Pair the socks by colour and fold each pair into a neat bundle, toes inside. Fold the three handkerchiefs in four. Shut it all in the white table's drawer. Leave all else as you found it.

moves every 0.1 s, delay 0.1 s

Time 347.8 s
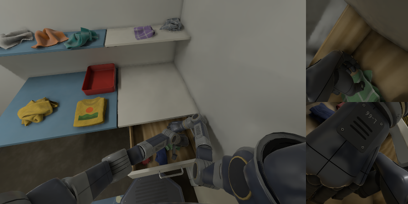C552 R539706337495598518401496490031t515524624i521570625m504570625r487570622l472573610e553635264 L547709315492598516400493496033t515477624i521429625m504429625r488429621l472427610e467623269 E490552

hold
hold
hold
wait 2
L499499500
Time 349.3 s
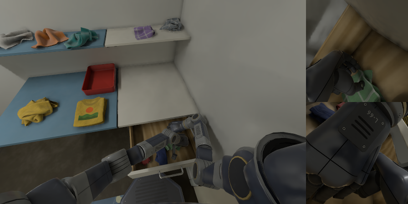C552 R539706337495598518401496490031t515524624i521570625m504570625r487570622l472573610e553635264 L547709316492598516400493496030t515476624i521430625m504430625r488431621l472428610e467623269 E490552

L504499499t500497500i500504500m500505500r500505500l500506500
L503499498t500497500i500504500m500505500r500505500l500506500
L503500498t500497500i500504500m500505500r500505500l500506500
L503500499t500496500i500504500m500505500r500505500l500506500
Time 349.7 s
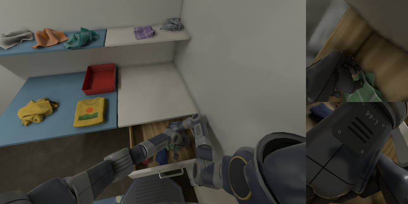C552 R539706337495598518401496490031t515524624i521570625m504570625r487570622l472573610e553635264 L550709316492598516400493496019t515470624i521436625m504437625r488438621l472436610e469622270 E490552

L502499499t500496500i500504500m500505500r500505500l500506500
Lt500496500i500504500m500505500r500505500l500506500
Lt500496500i500504500m500505500r500505500l500506499
Lt500496500i500504500m500505500r500505500l500506499
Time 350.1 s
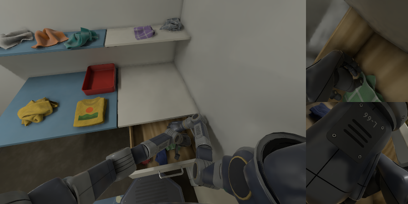C552 R539706337495598518401496490031t515524624i521570625m504570625r487570622l472573610e552635264 L551709316492598516400493496010t515467624i521440625m504443625r488443622l472443610e471621270 E490552

Lt500496500i500505500m500505500r500505500l500505500
Lt500496500i500505500m500505500r500505500
Lt500496500i500505500m500505500r500505500
Lt499496500i500505500m500504500
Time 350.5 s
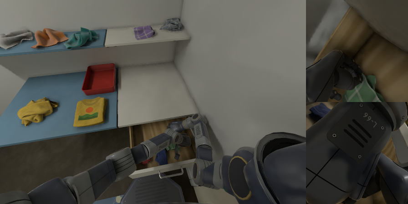C552 R539706337495598518401496490031t515524624i521570625m504570625r487570622l472573610e553635264 L551709316492598516400493496000t516461624i521446625m504450626r488450622l472450610e471621270 E490552

Lt499495500i500505499
Lt500494500i500506499
Lt500493499
Lt501489496i499506498m500504498
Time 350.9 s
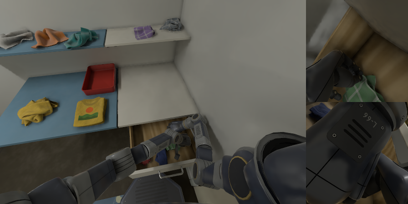C552 R539706337495598518401496490031t515524624i521570625m504570625r487570622l472573610e553635264 L551709316492598516400493496000t515460625i522449626m504452626r488453622l472451610e471621270 E490552

Lt503473488i498514494m501508496
Lt505460477i497522489m501512493
R499501499 Lt506459475i495523488m502512492
R499503499 Lt506464477i494520489
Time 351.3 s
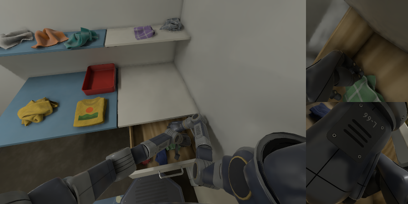C552 R539706337495598518401496490031t515524624i521570625m504570625r487570622l472573610e553635264 L551709316492598516400493496000t515452623i525452625m505453626r488453622l472451610e471621270 E490552

R499503500 Lt506466478i496522488
R499503500 Lm502512493
R499503500
R499503499 Lt507468479
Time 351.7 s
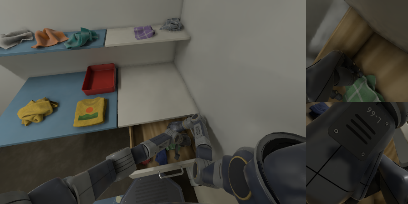C552 R539708338495598518401496490031t515524624i521570625m504570625r487570622l472573610e553635264 L551709316492598516400493496000t513449622i521452625m503453625r488453622l472451610e471621270 E490552

R500502499
R500502499
R499503500
R499504500
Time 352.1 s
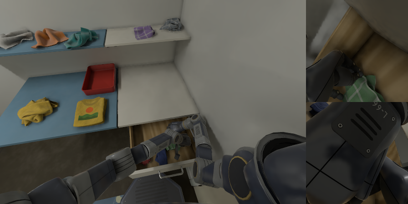C552 R539709338495598518401496490031t515524624i521570625m504570625r487570622l472573610e553634265 L551709316492598516400493496000t514449622i521452625m504452626r488453622l472451610e471621270 E490552

R499503500
R499503500
R499504500
Ri499501501
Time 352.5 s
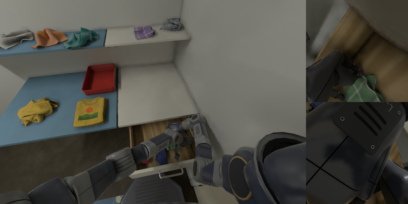C552 R539710338494598518401496490031t515524624i521569625m504570625r487570622l472573610e553634266 L551709316492598516400493496000t514449622i521452625m504452626r488453622l472451610e471621270 E490552

R500503499
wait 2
Rt500499501
hold
Ri501502501
R499504499
hold
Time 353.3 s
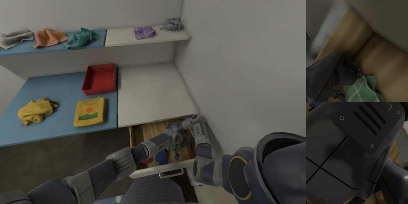C552 R539710338494598518401496490031t515524625i520569625m504570625r487570622l472573610e553634266 L551709316492598516400493496000t514449622i521452625m504452626r488453622l472451610e471621270 E490552

hold
Ri500502500
hold
hold
Ri500502500
Rt499498500
hold
Ri500502501
Rt499498500
hold
hold
Ri501503501
Ri501504500
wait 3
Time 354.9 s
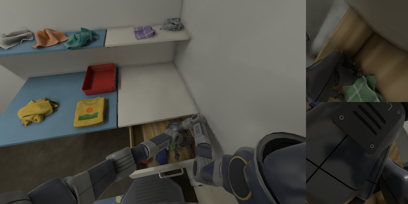C552 R539710339494598518401496490031t515523624i521569625m504570625r487570622l472573610e553634266 L551709316492598516400493496000t514449622i521452625m504452626r488453622l472451610e471621270 E490552

Ri500503501
hold
hold
hold
Ri500503501
hold
hold
hold
hold
hold
Rt500499500
hold
hold
hold
hold
Ri500504501
hold
hold
Rt501499501
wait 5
Rt500498500
Ri501503500
hold
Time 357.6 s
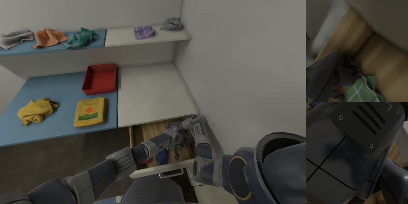C552 R539710339494598518401496490032t515524625i521570625m504570625r487570622l472573610e553634266 L551709316492598516400493496000t514449622i521452625m504452626r488453622l472451610e471621270 E490552

hold
hold
hold
Rt500498500i500502501
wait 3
L498499498
Rt500499500 L497493498499500499500t506473483i497517491m501509494r499498500l500498500
L496487498499500497500t503493495i499500499m500497499r499492500l499493500
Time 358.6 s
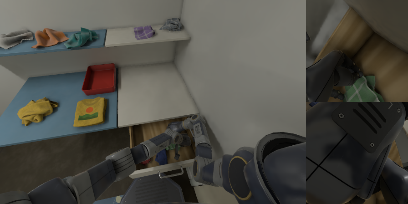C552 R539710339494598518401496490032t515523624i521570625m504570625r487570622l472573610e553634266 L551708315492599515400493496000t514449622i522452625m504452626r488453622l472451610e471621270 E490552

L494484497499499497500t502515502i500487502m500488500r499481502l500485500
L489483495498499497500t502523503i499484501m500488501r500486500
L482483494497499497500i499489500m500491500r501492499
L476485493497498498500i499493499m501492500r501496499l501495500
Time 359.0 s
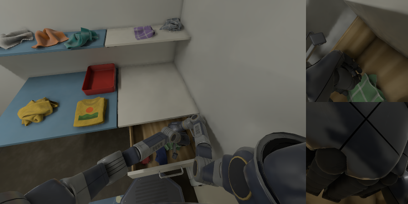C552 R539710339494598518401496490032t515523624i521570625m504570625r487570622l472573610e553634266 L548702315497599513400497495000t515457622i522442626m503444625r487438623l472438610e463625268 E490552

L474487493497498499500
L473488493497499499500i500498500r500498500
Rt500500501 L474488493497499499500
L475488493497499499500
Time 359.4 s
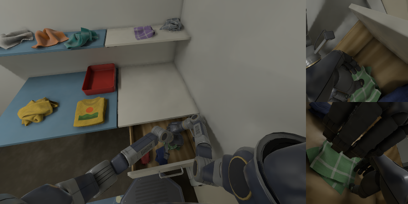C552 R539710339494598518401496490032t515523624i521570625m504570625r487570622l472573610e553634266 L538695312499600509400500492020t515471624i521436625m504436625r488435622l473433610e452631260 E490552

L476490493498499500500
L477491494498499500500
Rt500499500 L481493496498499500500
L486495497498500500500
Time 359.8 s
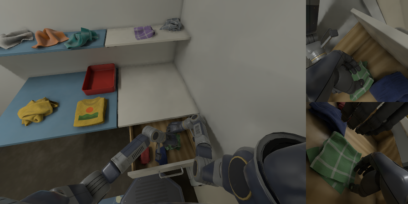C552 R539710339494598518401496491031t515524625i521570626m504570625r487570622l472573610e553634266 L527690309500600506400501491021t515471624i521435625m504436625r488435621l473433610e446634251 E490552

L493498497
L498500499
hold
hold
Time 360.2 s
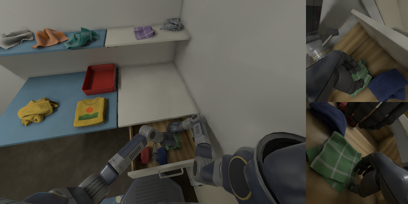C552 R539710339494598518401496491031t515524625i521570626m504570625r487570622l472573610e553634266 L524689308500600504400501491021t515471624i521435625m504436625r488435621l473433610e446634249 E490552

Ri500502500 L499500499
Rt500499500
R498504498t500505500i500495500m500495500r500494500l500496500
R497504498
R495504498t500506500m500495500r500494500l500495500
R495504498t500506500i500494500m500495500r500494500l500495500
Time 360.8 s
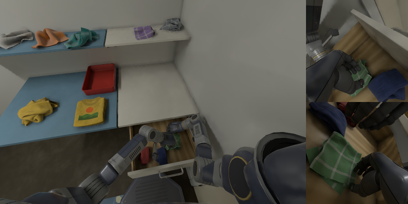C552 R539710339495598518401496491029t515524625i521569626m504568625r487567622l472571610e553634266 L524689308500600504400500491021t515471624i521435625m504436625r488435621l473433610e445634249 E490552

R495504498t501506500i500495500m500495500r500494500l500494500
R494504498t501506500i500495500m500495500r500494500l500494500
R494504498t501507500i500495500m500494500r500494500l500494500
R494504498t501507499i500496500m500494499r500494500l500494500
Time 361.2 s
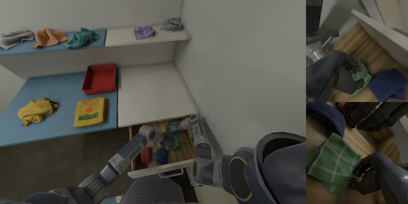C552 R537710339494598518401496491015t514531625i521560625m504561626r487559622l472563610e553634266 L524689308500600504400500491021t515471624i521435625m504436625r488435621l473433610e445634249 E490552

Rt501507499i500496500m500494499r500494500l500494500
R498504498t501507500i500497501m500495500r501494499l500494500
Ri500497501m500496501r501494499l500494500
Rt500506499i500497500m500495500l500494499
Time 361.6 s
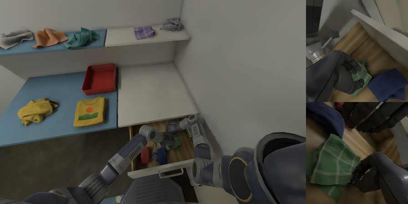C552 R535710338494598518401496490002t515537625i521554625m504554625r487551622l472556610e552635265 L524689308500600504400500491021t515471624i521435625m504436625r488435621l473433610e445634249 E490552

R500504498t501509499i500495500m500494500l500495499
Rt501512496m500497498
Rt503527489i499487495m501493496
Rt506542478i498479490m502488493
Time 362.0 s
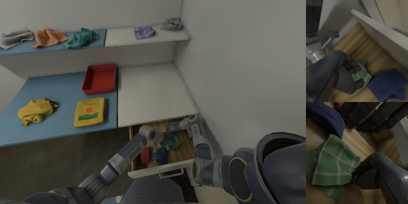C552 R535710338494598518401496490000t514538626i521552626m503551627r488547621l472549609e553635265 L524689308500600504400500491021t515471624i521435625m504436625r488435621l473433610e446634249 E490552

Rt507545474i498476487m502485492
hold
hold
Rt509541476
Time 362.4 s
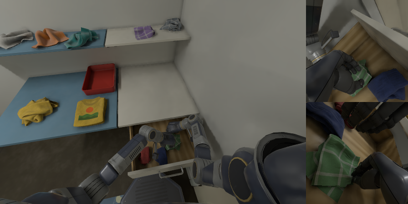C552 R535710338494598518401496490000t512543624i521553626m502552627r488547621l472549609e553635265 L524689308500600504400500491021t515471624i521435625m504436625r488435621l473433610e446634249 E490552

hold
R500502497t509540476
R500499497500500498500i498475488
R501494496500500496500
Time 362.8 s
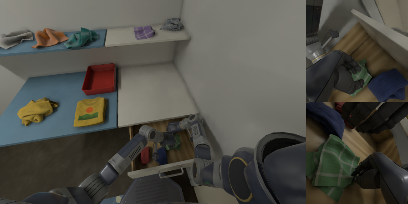C552 R535709338495598518401496491000t512544624i521553626m501552626r488547621l472549609e552635265 L524689308500600504400500491021t515471624i521435625m504436625r488435621l473433610e446634249 E490552

R502490496499500496500
R502488495499501496500t509540476
R503488495499501495500
R503489495498500495500
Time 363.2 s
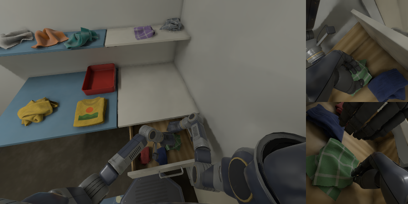C552 R536705336501599517400502492000t511544624i521552626m501552626r488547621l472549609e552635261 L524689308500600504400500491021t515471624i521435625m504436625r488435621l473433610e445634249 E490552

R502491495498499496500
R501495496499499497500
hold
R500500499
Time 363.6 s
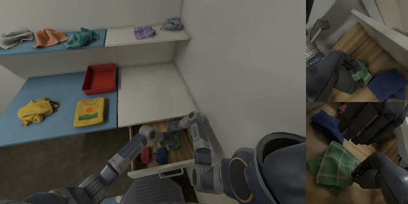C552 R538702335506599514401507491000t511544624i521552626m501552626r488547621l472549609e551635260 L524689308500600504400500491021t515471624i521435625m504436625r488435621l473433610e445634249 E490552

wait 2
L507501499t500508500i500492500m500491500r500491500l500491500
L515501500499502499500t500510500i500490500m500489500r500489500l500489500
L521501500499503499500i500491500r500491500
L524503500499503498500
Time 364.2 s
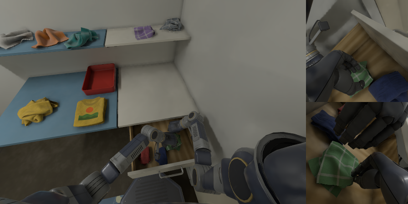C552 R538702335506599514401507491000t511544624i521552626m501552626r488547621l472549609e552635260 L527689308501600503400501492033t515477624i521429625m504429625r488428622l473426610e447633252 E490552

R499500499 L526504500498504497500
L526506500498505497500
L524507499498504497500
L522508499498504497500
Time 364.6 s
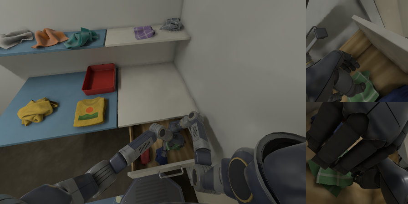C552 R538702335506599514401507491000t511544624i521552626m501552626r488547621l472549609e551635259 L539691308504600500400504498041t515481624i521425625m504425625r488424621l473423610e452630261 E490552

L518509499499504497500
L515511499499504497500
L512513499499503498500
L510515498500502499500
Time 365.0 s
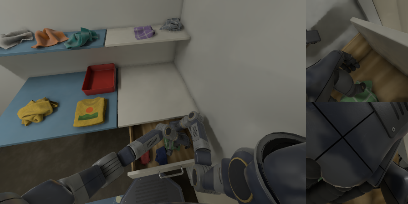C552 R538702335506599514401507491000t511544624i521552626m501552626r488547621l472549609e551635259 L548695308507600497400508504041t515481624i521425625m504425625r488424621l473423610e459626267 E490552

L507518498500501499500
L505521498
L503518498
L501514498
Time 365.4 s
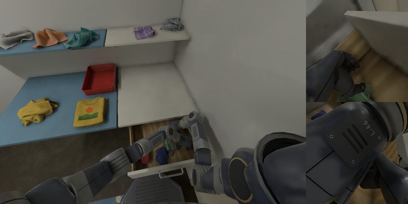C552 R538702335506599514401507491000t511544624i521552626m501552626r488547621l472549609e551635259 L552704308508600496401509506041t515481624i521425625m504425625r488424621l473423610e467623270 E490552

L499508499
hold
hold
hold
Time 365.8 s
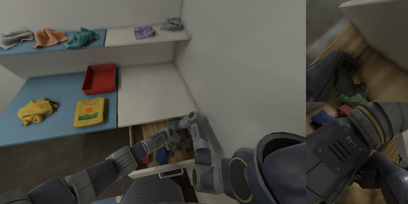C552 R538702335506599514401507491000t511544624i521552626m501552626r488547621l472549609e551635259 L552708308509600496401509506041t515481624i521425625m504425625r488424621l473423610e471621270 E490552

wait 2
L498499498
hold
L498499498
hold
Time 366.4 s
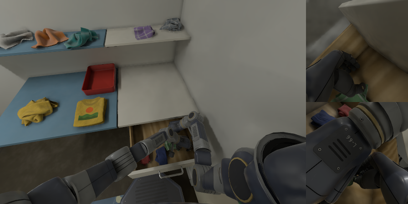C552 R538702335506599514401507491000t511544624i521552626m501552626r488547621l472549609e551635259 L552708308509600496401509506041t515481624i521425625m504425625r488424621l473423610e471621270 E490552

hold
L498500498
L498501498
L498502499
L498502499
hold
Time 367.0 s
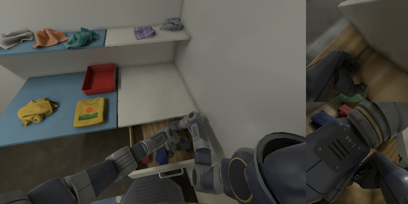C552 R538702335506599514401507491000t511544624i521552626m501552626r488547621l472549609e551635259 L552708308509600496401509506041t515481624i521425625m504425625r488424621l473423610e471621270 E490552

hold
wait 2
L499500498
hold
hold
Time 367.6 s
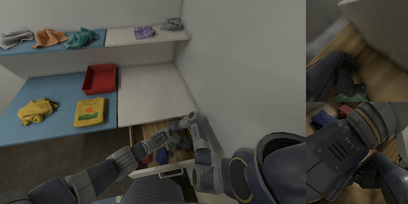C552 R538702335506599514401507491000t511544624i521552626m501552626r488547621l472549609e551635259 L552709308509600496401509506041t515481624i521425625m504425625r488424621l473423610e472620270 E490552

hold
Lt500495500i500504500m500504500r500504500l500502500
L499499499t500487500i500512500m500512500r500512500l500510500
L500499499i500512500r500512500
L500499499500499500500t500498500i500503500m500502500r500506500
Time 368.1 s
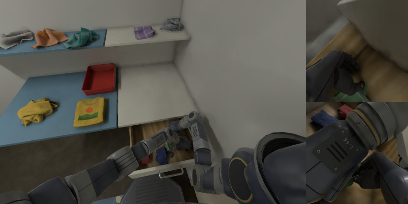C552 R538702335506599514401507491000t511544624i521552626m501552626r488547621l472549609e551635259 L552709308509600496401509506027t515474624i521432626m504432625r488432622l472428610e472620271 E490552

L500499499t501490497i500506498m500502499r500505500l500507500
L501499498500499500500t500499500i500503500m500503500r500503500l500504500
L502499499500498500500t499498500
L502499499t499502501i500499500m500501500l500501500
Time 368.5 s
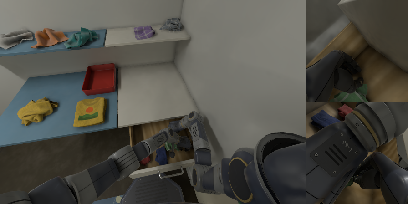C552 R538702335506599514401507491000t511544624i521552626m501552626r488547621l472549609e551635259 L553709308509600496400509504015t516467623i521438625m504436625r488438622l472436610e474619271 E490552

L501498499500499500500t501486496i500507498m500503499r500504500l500504500
L501499499500499500500t500499500i500501500m500501500r500499500l500500499
L501500498500499500500t501493498i500504499m500502499r500499500
L501499498501499500500t499507502i500497501m500500501l500498500
